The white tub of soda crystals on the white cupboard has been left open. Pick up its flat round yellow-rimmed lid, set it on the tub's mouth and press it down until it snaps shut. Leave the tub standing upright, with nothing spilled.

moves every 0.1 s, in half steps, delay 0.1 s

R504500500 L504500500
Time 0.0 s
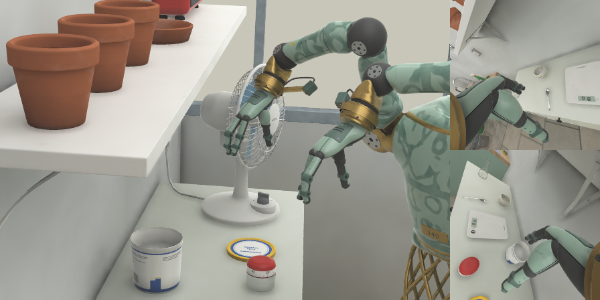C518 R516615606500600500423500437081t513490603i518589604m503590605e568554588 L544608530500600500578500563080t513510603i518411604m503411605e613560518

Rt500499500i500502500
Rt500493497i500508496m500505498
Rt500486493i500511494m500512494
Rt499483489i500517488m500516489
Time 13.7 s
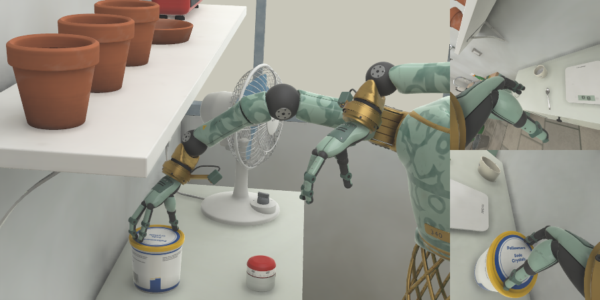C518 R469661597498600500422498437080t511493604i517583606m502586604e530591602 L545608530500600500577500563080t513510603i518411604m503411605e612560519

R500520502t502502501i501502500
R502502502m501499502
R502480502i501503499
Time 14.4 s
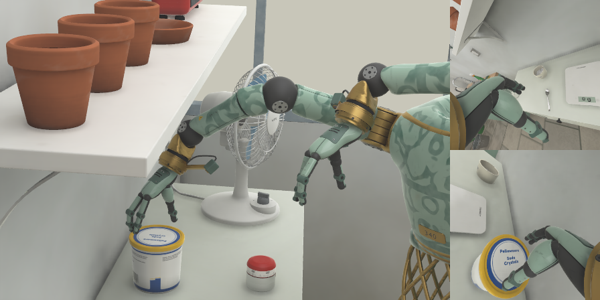C518 R468654597500600500422500437081t512488603i518592603m503592603e532584600 L542608530501600500577499563080t513510603i518411604m503411605e613560518

R541444491t501489491i500511491m500511492
R533462492t501493494m500505496
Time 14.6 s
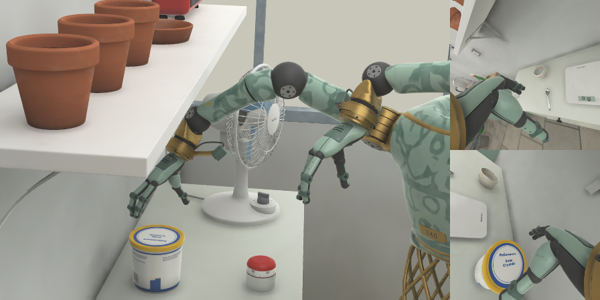C518 R472646596500600500422500437081t512476596i518606593m503605595e536576599 L544608530500600500578500563080t513510603i518411604m503411605e614559518

R518482496
Rt501499498
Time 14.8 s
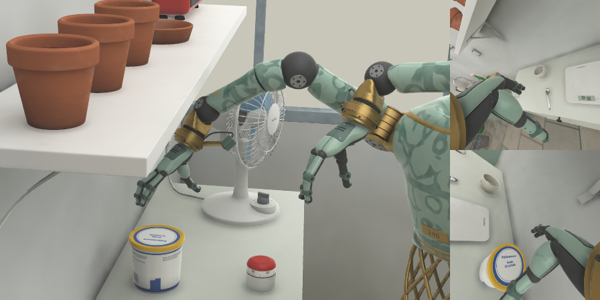C518 R476641595499600500422500437081t512470591i518610590m503609592e538572598 L545608530500600500578500563080t513510603i518411604m503411605e613559518

hold
hold
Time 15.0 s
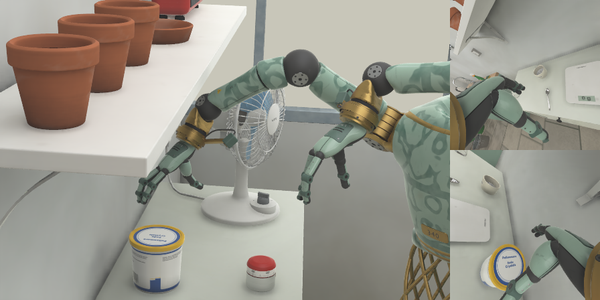C518 R476641595500600500422500437081t513469590i518610590m503610591e539572598 L544608530500600500578500563080t513510603i518411604m503411605e613560518

hold
hold
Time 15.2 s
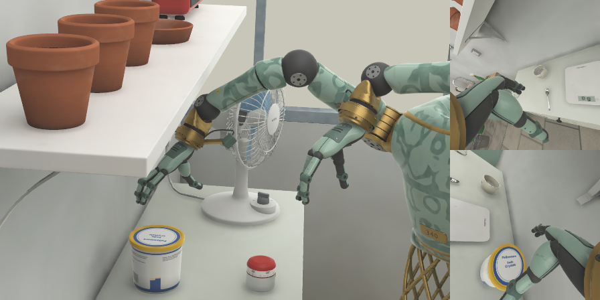C518 R476641596500600500422500437081t513469589i518610590m503610591e539572598 L544608530500600500578500563080t513510603i518411604m503411605e613559518

hold
L504500500
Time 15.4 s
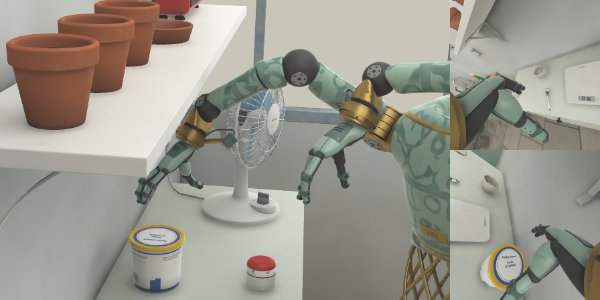C518 R476641595500600500422500437081t513469589i518610590m503610591e539572598 L544608530500600500578500563080t513510603i518411604m503411605e613559518

hold
hold
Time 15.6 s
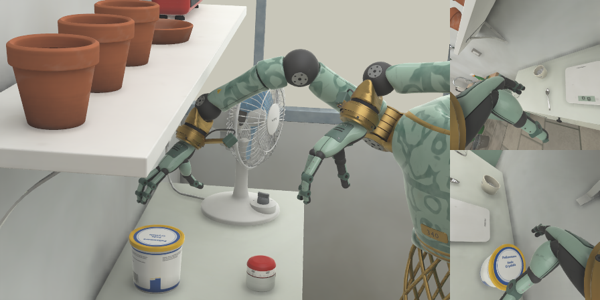C518 R476641595500600500422500437081t513469589i518610590m503610591e539572598 L544608530500600500578500563080t513510603i518411604m503411605e613559518

hold
hold
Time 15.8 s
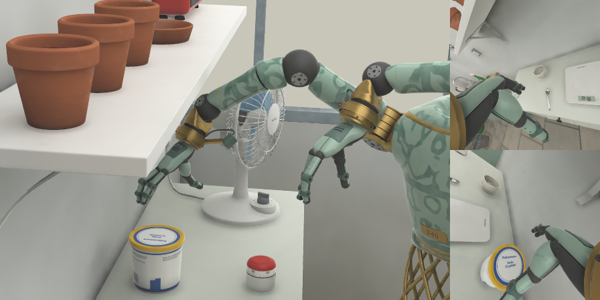C518 R476641595500600500422500437081t513469589i518610590m503610591e539572598 L544608530500600500578500563080t513510603i518411604m503411605e613559518

hold
hold
